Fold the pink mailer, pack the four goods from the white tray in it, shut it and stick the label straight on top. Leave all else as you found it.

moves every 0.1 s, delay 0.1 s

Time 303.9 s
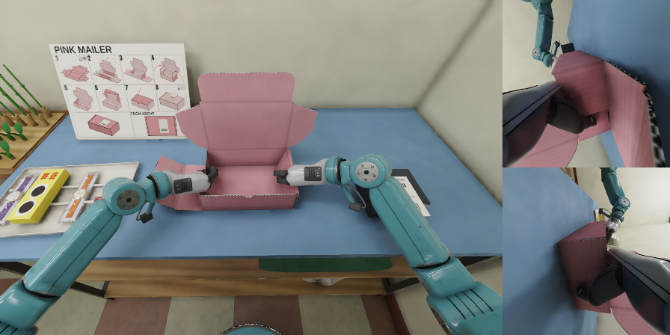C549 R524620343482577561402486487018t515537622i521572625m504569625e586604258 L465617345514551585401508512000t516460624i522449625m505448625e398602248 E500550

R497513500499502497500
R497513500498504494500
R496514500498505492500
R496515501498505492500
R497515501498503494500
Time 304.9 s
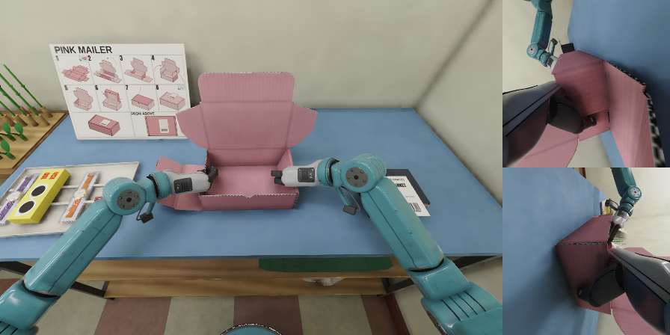C549 R524620343493578563400495495019t514535622i520570624m503568624e585604259 L465616345514551585401508512000t516460624i522449625m505448625e398602248 E500550

R502504501499492509500
R501508501499494507500
R499512500499498502500
R497513500499502497500
R496513500499504494500
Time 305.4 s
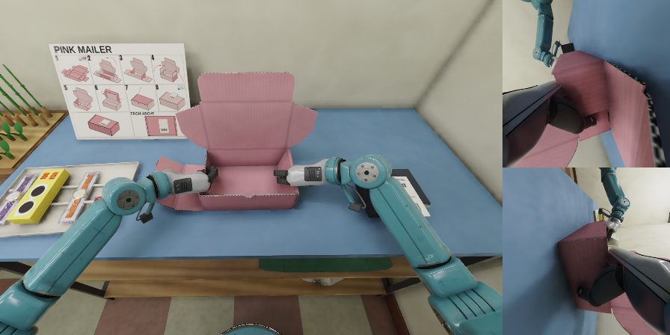C549 R524620343481577561402486488018t514537622i521571624m503569624e587603258 L465616344514551585401508512000t516460624i522449625m505448625e398602248 E500550

R495513500499505492500
R495513500498505492500
R496513501498503494500
hold
hold
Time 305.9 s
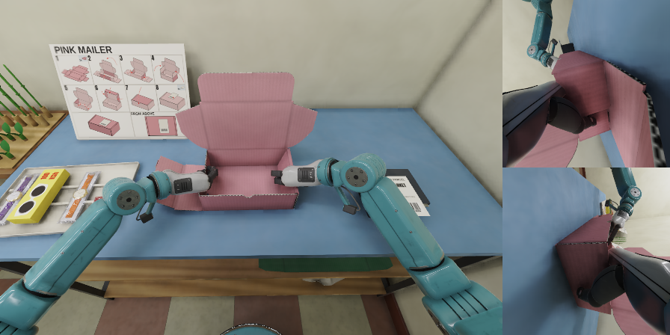C549 R524620343494577563400496496018t514535622i521570624m503567623e585604259 L465617345514551585401508512000t516460624i522449625m505448625e398602248 E500550

R499507501498499500500t505524490m501494499
R500503501498498501500
R501502501498495505500
R502504501499492509500
R501508501500494507500
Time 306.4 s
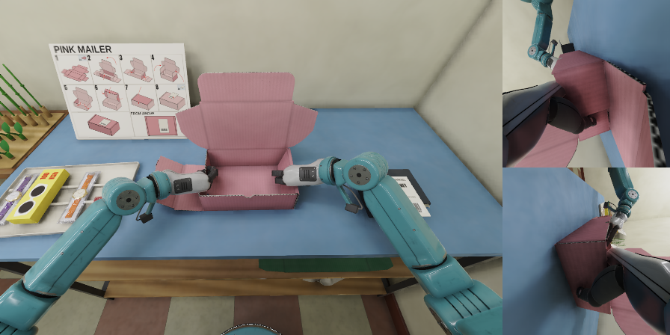C549 R524620343489578562401492492018t515536622i521570624m504568624e586603259 L465616344514551585401508512000t516460624i522449625m505448625e398602248 E500550

R499512500499498502500t503522491i499486497m500492497
R497513500499502497500
R496513500499504494500
R495513500499505492500
R495513501499505492500
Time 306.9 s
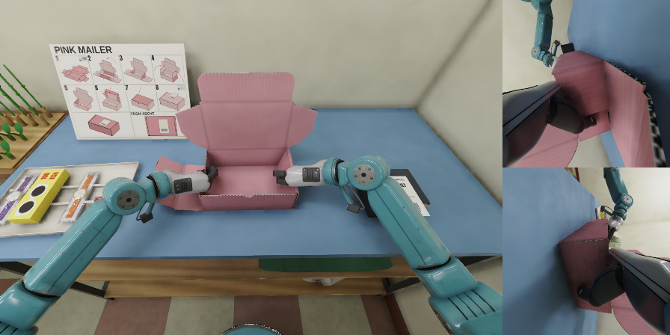C549 R524621343486577562401490491018t513537622i520571624m503568624e587603258 L464617345514550585401508512000t516460624i522449625m505448625e398602248 E500550

R496513501498503495500
R497513501498501497500t505524490i501487497
hold
hold
R499507501498499500500
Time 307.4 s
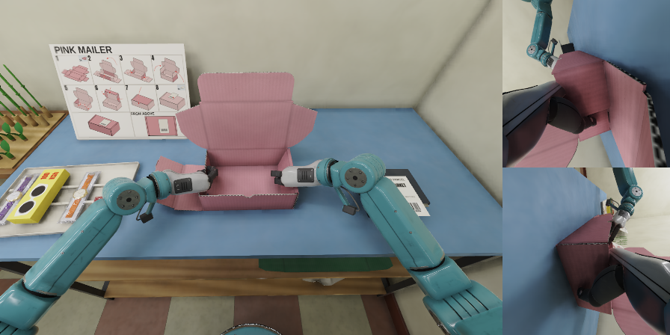C549 R524621343495577563400496496018t513536622i520570624m503567623e585604259 L465616345514550585401508512000t516460624i522449625m505448625e398602248 E500550

R500502501498498501500
R501502501498494505500
R501504501499492509500
R500508501500494507500
R498512500
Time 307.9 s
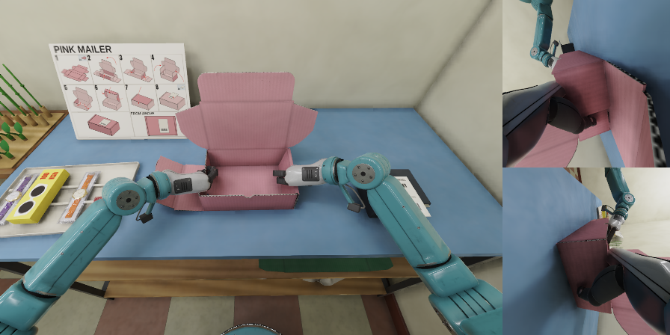C549 R524620343484578561401489489016t514537622i521570624m503568624e587603259 L465616344514551585401508512000t516460624i522449625m505448625e398602248 E500550

R497513500499501497500t504521491
R496513500499504494500
R495514500499505493500
R494514500499505493500
R495513500499503495500
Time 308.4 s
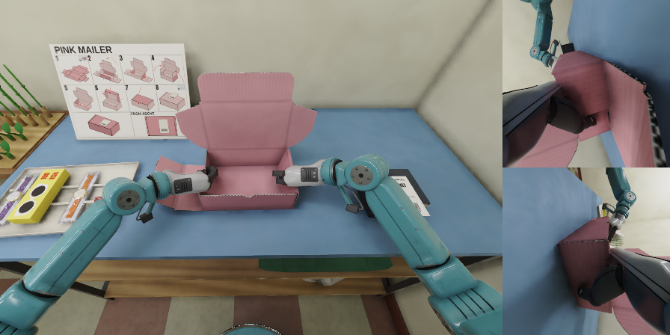C549 R524621343490578562401492493016t513537622i520570624m503567624e587603259 L464616345514550585401508512000t516460624i522449625m505448625e398602248 E500550

hold
R497513501
hold
R497512501498499498500
R498512501498500497500
R499511501498502496500
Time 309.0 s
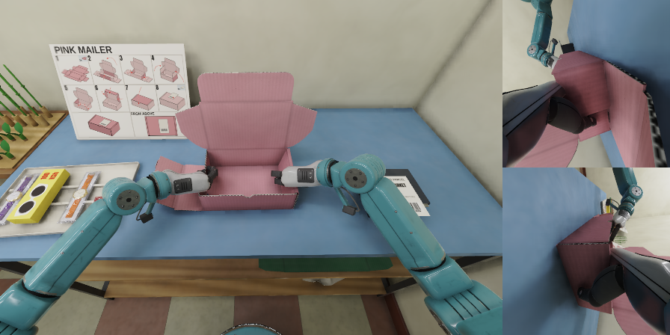C549 R524621343495577563400496496017t512536622i520569624m503567623e586604259 L464616345514550585401508512000t516460624i522449625m505448625e398602248 E500550

R500510501498503495500
R502510501498502495500
hold
hold
R500507501497500500500
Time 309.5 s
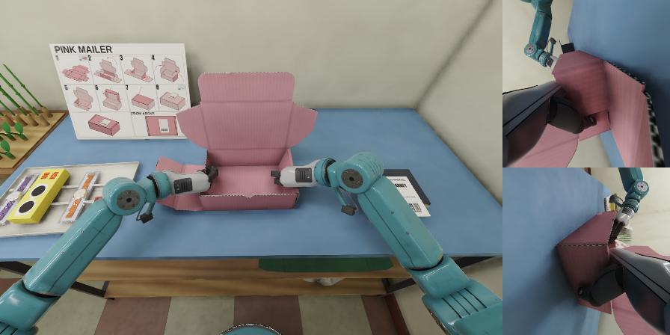C549 R524621343500578563400501499017t513536622i520569624m503567623e585604260 L465616344514550585401508512000t516460624i522449625m505448625e398602248 E500550

R499503501496499501500
R499500502494497502500
R500499502492497502500
R499499501494498502500t504525489i500486496m501492498
hold
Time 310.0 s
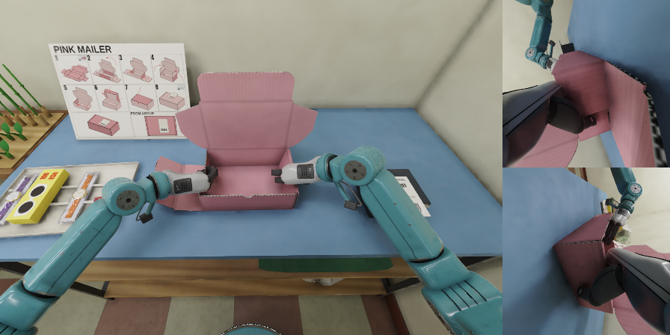C549 R524620343496582557400498496015t514537622i521568624m504566623e585602262 L465616344514550585401508512000t516460624i522449625m505448625e398602248 E500550

hold
hold
hold
hold
R499499501498496506500e499501499
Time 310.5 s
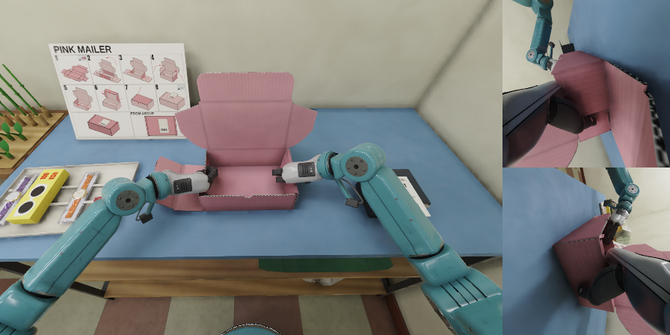C549 R524620342495583555400497496011t514539622i521566624m504564623e585602263 L465616344515550585401508512000t516460624i522449625m505448625e398602248 E500550

R501499501497492513500
R501500501497490516500t503524490i499489497m500492499
R501499501498490516500
R499498501499494511500
hold
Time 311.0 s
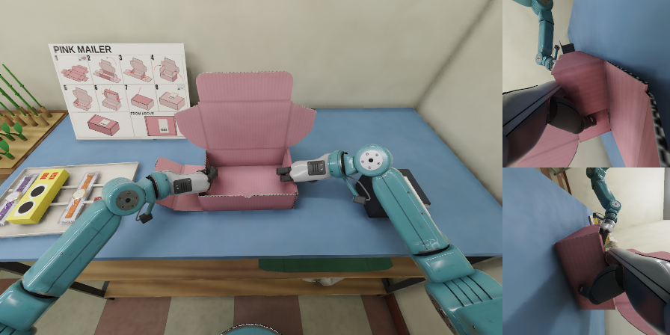C549 R525620343472582550404477484007t514541622i520563623m504563624e586601262 L465616344515550585401508512000t516460624i522449625m505448625e398602247 E500550

hold
hold
R496500499504499501500
R494502499507499499500
R493507498508502495500
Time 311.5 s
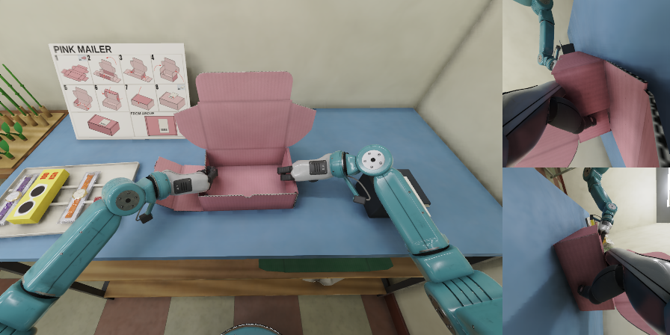C549 R525620343471581551404476484007t514540622i520562623m504562624e586602262 L465616344515550585401508512000t516460624i522448625m505448625e398602247 E500550

R494511498508505492500
R494512498505505492500
R494513499502505492500
R494513499501505492500t505523489i500491497
R493513499501505492500
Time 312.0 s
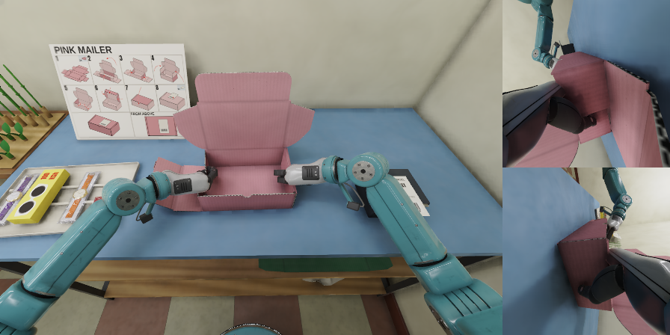C549 R524621343485578561401489490007t513541622i520562623m504562624e585603260 L464617344515550585401508512000t516460624i522448625m505449625e398602248 E500550

R494513499501503494500
hold
hold
R495510500 L500509498503494503500t502477490i498515493m500507496
R494509501 L499508497503488506500t500492498i499505498m500502499
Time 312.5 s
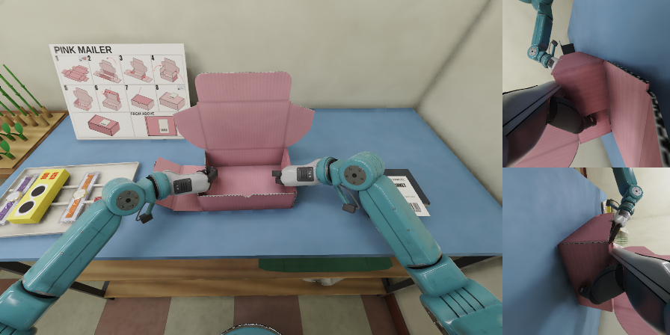C549 R524621343494578562400497495007t512540622i520561623m504562624e584604260 L464616344515550585401508512000t517460624i522448625m505449625e398602248 E500550

L501507498502489506500t500501500i499499500m500499500
L502504500501494504500t500501500i499499500
R497509500 L502500501496497501500t500501500i500498500m500498500
L501496501491499499500t501501500i500498500m500497500
Rt506524489i500491497m500493497 L501492502488501499500t500505499i500492500m500493500
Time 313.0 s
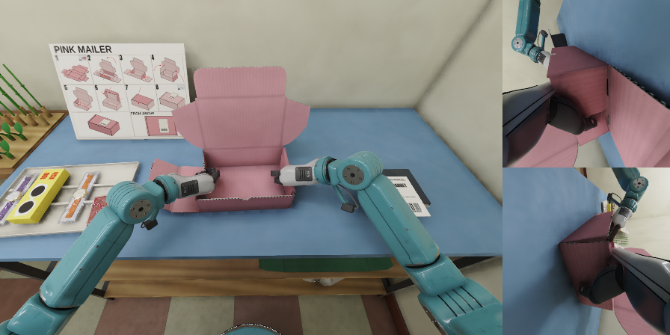C549 R523621343494578562400497495004t512542622i520560622m504561624e584604260 L464617343499554584400501498001t516463625i522446626m505447625e406607245 E500550

L501488502487501499500t499512499i500488499m500488500
L498474500489497496500t499515500i500485500m500487500
L493459497492494494500t499517500i499484500m500486500e501495516
L480461492494492493500t499516500i499484500m499485500e493495505
L466472487494492493500t500510500m499487500e482494491
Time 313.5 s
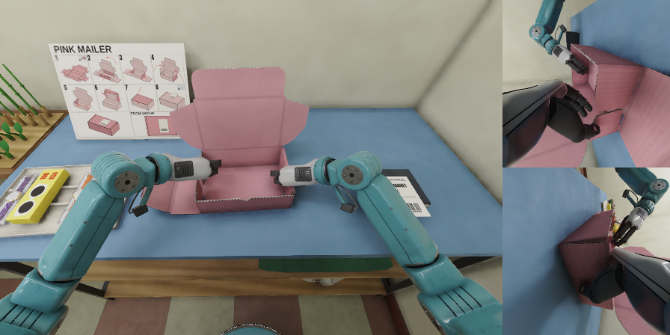C549 R522621343494579562400497495004t512542622i520561623m504561624e583604260 L463605342500569572400506494033t516478624i522429626m505431625e406604255 E500550

L455486485494492493500i500494500e475493479
L451497485494492493500t500502500m500496500e475494472
L451511488494492493500
L456520492494492493500
L473516496496495496500
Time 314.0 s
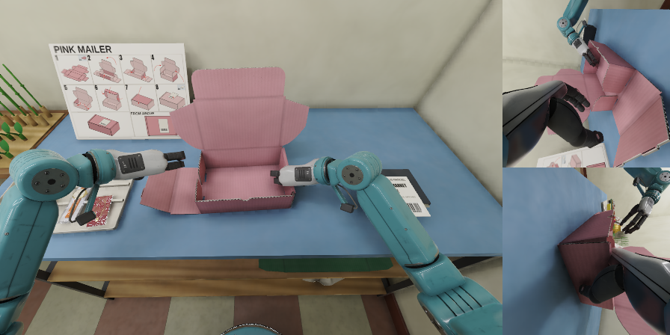C549 R522621343494579562400497495004t512542622i520561623m504561624e583604260 L441600334500577564404518478056t515489624i521418625m504418625e395601243 E500550

L491507499
hold
hold
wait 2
L500501502
hold
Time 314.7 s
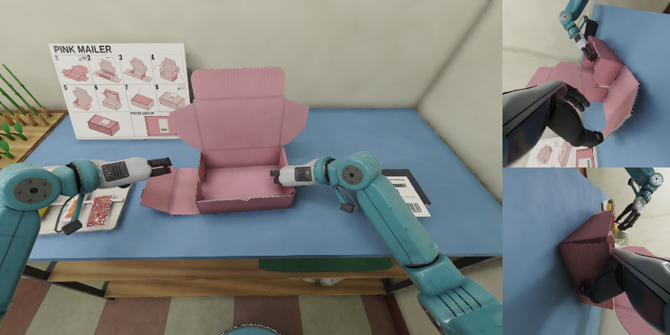C549 R522621343494579562400497495004t512542622i520561623m504562624e583604260 L434604332500579561406521473056t515489624i521418625m504418625e393600238 E500550

hold
hold
L491511500500497499500t500494500i500505500m500505500
L484522499500496498500
L488525499501497498500i500505500m500505500
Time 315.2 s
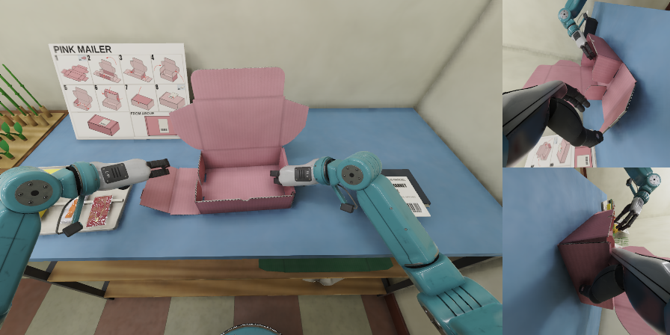C549 R522621343494579562400497495004t512542622i520561623m504562624e583604260 L432607333499579561407522471051t515486624i521420626m504420625e393601237 E500550

L497520500501499498500t500496500i500505500m500505500e509507488
L506510501500500498500t500496500i500505500m500505500
L512501501500500498500i500505500m500505500
L511497501t500496500i500505500m500505500
L507497502t500496500i500505500m500505500
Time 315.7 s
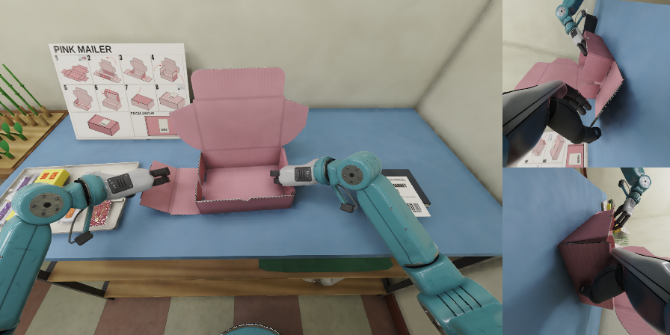C549 R522621343494579562400497495004t512542622i520561623m504562624e583604260 L433613332501578562408525470037t515480624i521428626m504428625e396603232 E500550

L506497502500500501500t500501500i500505500m500505500
L506498501i500506500m500505500
L506498501500500501500i500506500m500505500
L506499501i500506500m500505500
L507499501499500501500i500506500m500505500
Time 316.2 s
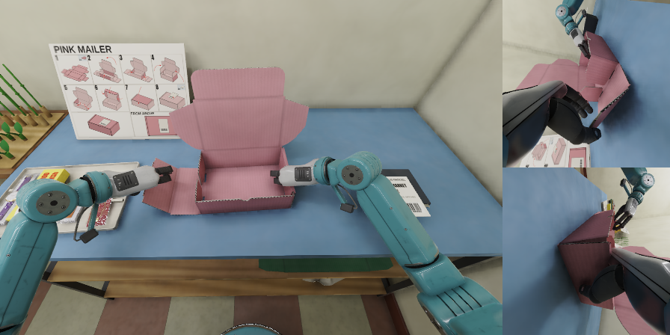C549 R522621343494579562400497495004t512542622i520561623m504562624e584604260 L436611333500578563408524470030t514482624i521437626m504436625e397604234 E500550

L507499501i500506500m500505500
L506499501i500506500m500506500
L506500501i500506500m500506500
L504500501500500501500i500506500m500506500
Lm500506499
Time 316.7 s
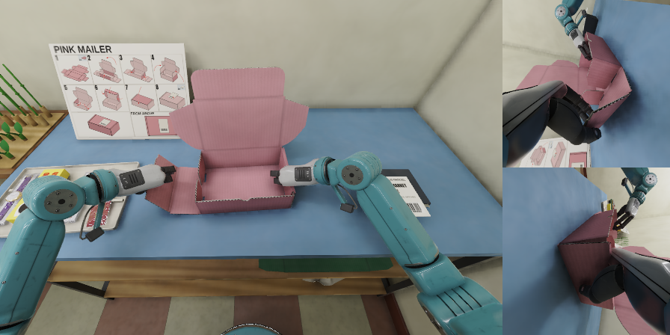C549 R522621343494579562400497495004t512542622i520561623m504562624e583604260 L439610333499579562408523470021t515482624i521446626m504445626e399605236 E500550

Lt501490499i500505498m500502499
Rt508523489i500490497m501492497 Lt502479496i499511494m500503497
Lt503470492i498515492m500505496
Lt503475491i499513492m500506496
Lt502477491i498514493m501508497
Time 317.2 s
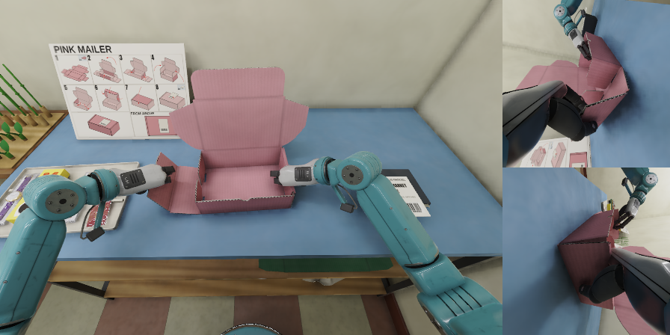C549 R522621343494578562400497495004t512542622i520561623m504562624e584604260 L439610333499578562407522470000t516468622i522455623m504452622e399605236 E500550

Lt502477491i497517492m501507498
L502502501500500501500t503477491i498518491m501508498
L505504501499502503500t503475490i498518490
L509505501498504506500
L511507502497504509500
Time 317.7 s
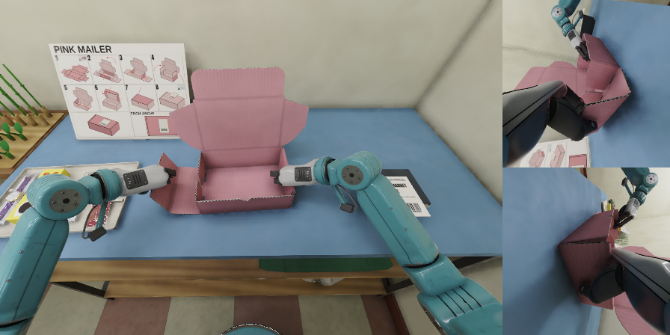C549 R522621343494578562400497495004t512542622i520561623m504562624e584604260 L441611333497579561406519472000t515468623i521457623m507454623e399605237 E500550

L512508502496504511500
L512507502496505512500
L512501502497504509500t505474490i498515492m498507496
L510486502499502502500
L510474502500501498500e504498517
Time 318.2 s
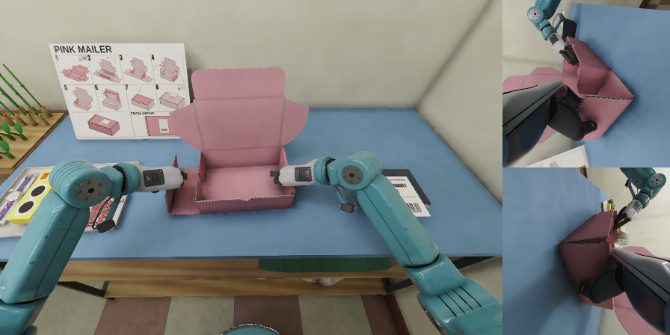C549 R522621343494578562400497495004t512542622i520561623m504562624e584604260 L446612333487581558403501478000t514468623i520457623m507453624e399603246 E500550

L513469502500502499500e507496523
L520471503499502502500
L528475504499502505500t506474490m499509495
L534481504498502508500
L537488504497502511500
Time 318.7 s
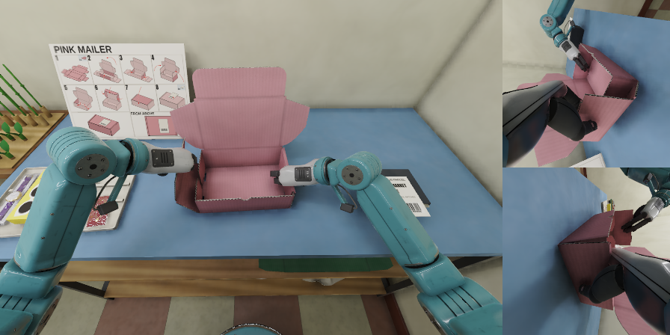C549 R522621343494578562400497495004t512542622i520561623m504562624e584604260 L456598334486580558402496481000t514468623i520457623m505453624e403600259 E500550

L535494504497501512500
L530498504498500512500
L522501503498500510500
L511501501499500505500
hold
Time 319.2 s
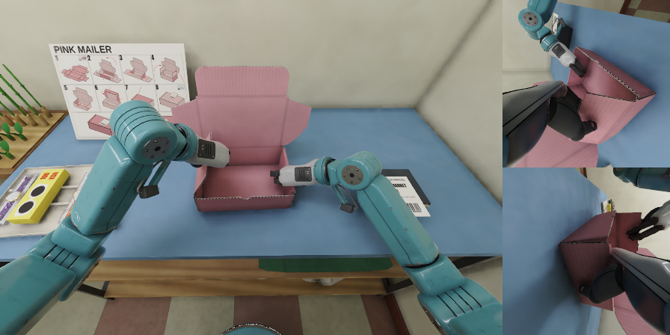C549 R522621343494578562400497495004t513542622i520561623m504561624e583604260 L470595335470578554405475483000t514468623i520457623m505453624e417595277 E500550

hold
L477499499501500491500t506478492i498513493m500509494e480508481
L454499497502500483500t503490498i499505498m500504498e461513462
L448504496503499481500t500501500i499500500m499500500e458514451
L458508497504498482500t499501500i500499500m498498501e468512450
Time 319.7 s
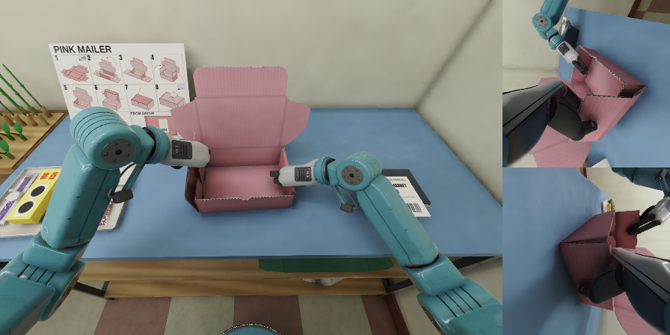C549 R523621343494578562400497495004t513542622i520561623m504561624e584604260 L459595334482581556402490482000t515469623i520456623m506453624e410597270 E500550

L469510498504496483500t499502499m500497500e481512453
L476508498504493484500t500501499i500498500m500496500
L485499493504490486500t500503499i500494501m500494500
L492487487504489487500t501508500i501479501m500488500
L493478485504488488500t501515501i501469501m500483501
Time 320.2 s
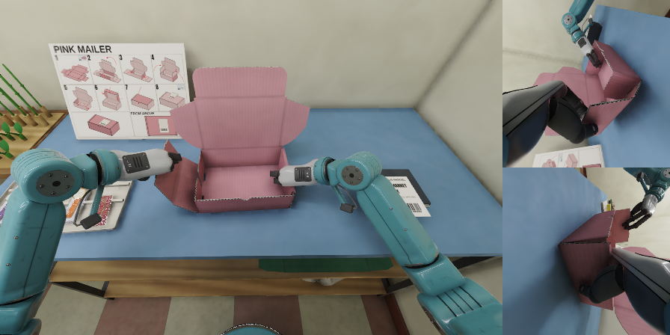C549 R522621343494578562400497495004t513542622i520561623m504561624e584604260 L446596331499579562407521471007t514474623i520455624m505447624e400604247 E500550

L490475488504486489500t501516501i501474500m499480501
L480486495505486491500t500512501i500480501m499485501
L471500502505486491500t500504501i500491501m499488501e511508473
L470515506506487490500t500499500m500493500e518510466
L476524507506489490500t500496500e521510464
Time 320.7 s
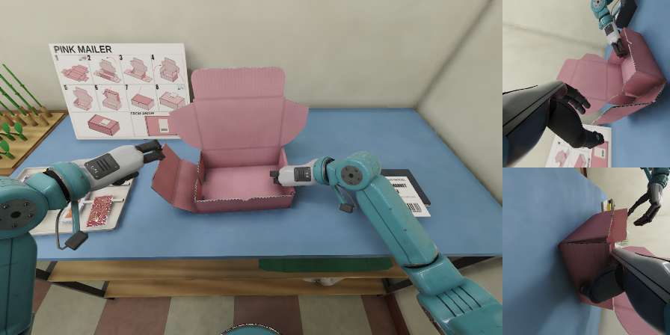C549 R522621343494578562400497495004t513542622i520561623m504561624e583604260 L436590328498573568423542453053t515491624i521422626m504423626e404608234 E500550

L486519504504493494500t500496500
hold
L499501501
hold
L499503501
L496512503502500498500
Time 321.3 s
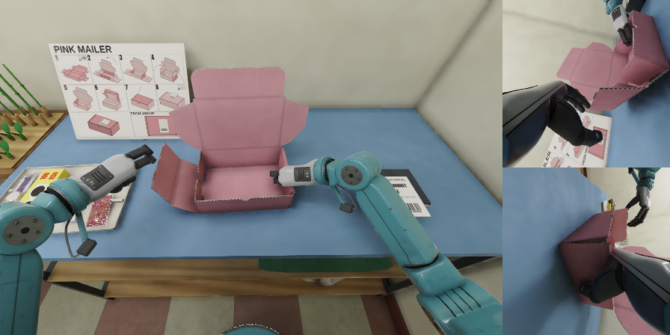C549 R522621343494578562400497495004t512542622i520561623m504562624e583604260 L431595330498570572430550449050t515486624i521421626m504420625e410610224 E500550

L493522504504501495500
L504524504505502493500
L518521505506502491500
L527517506507505489500e513504494
L528515507508508488500e506502500
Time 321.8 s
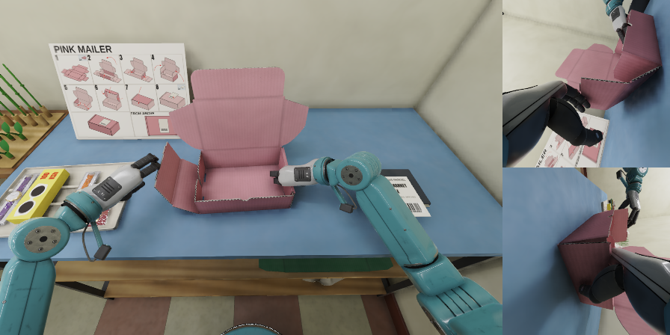C549 R522621343494578562400497495004t512542622i520561623m504562624e583604260 L433604331506564576435560454050t515486624i521421626m504420625e412610218 E500550

L526509507506510492500e499501509
L525503508503511498500e496501516
L523500507501512501500e496501519
L521499506501511501500i501499500
L521499506501510501500
